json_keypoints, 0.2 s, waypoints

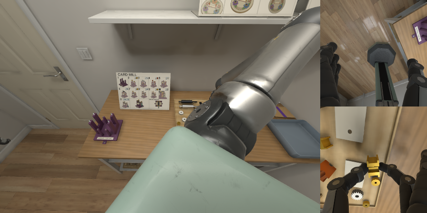R 93 -616 62, -3 1 -100, -73 68 3, 15, tips 0 -18 144, 23 89 140, 0 15 146, -23 91 138. L 594 192 373, 0 0 -100, 0 -100 0, 126, tips 0 76 145, 23 -74 147, 0 -74 147, -23 -74 147. Base. Head -54 48. Camera 99 -66 702, 39 -54 -75, -81 -59 0
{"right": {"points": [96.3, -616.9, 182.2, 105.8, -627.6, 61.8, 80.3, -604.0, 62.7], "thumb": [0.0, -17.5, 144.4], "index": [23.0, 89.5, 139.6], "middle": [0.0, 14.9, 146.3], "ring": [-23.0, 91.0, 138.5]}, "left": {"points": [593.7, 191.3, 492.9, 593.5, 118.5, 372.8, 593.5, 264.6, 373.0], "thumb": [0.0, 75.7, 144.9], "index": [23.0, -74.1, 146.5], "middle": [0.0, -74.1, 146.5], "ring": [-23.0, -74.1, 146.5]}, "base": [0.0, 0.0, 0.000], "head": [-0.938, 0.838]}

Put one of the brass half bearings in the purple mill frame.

{"right": {"points": [141.2, -590.9, 191.8, 145.0, -596.7, 71.5, 132.0, -581.4, 72.1], "thumb": [0.0, 0.4, 136.9], "index": [23.0, 86.4, 141.6], "middle": [0.0, -10.3, 133.6], "ring": [-23.0, 85.5, 141.4]}, "left": {"points": [594.2, 191.5, 492.6, 594.0, 118.5, 372.6, 594.0, 264.6, 372.7]}, "base": [-0.1, 0.0, 0.000]}
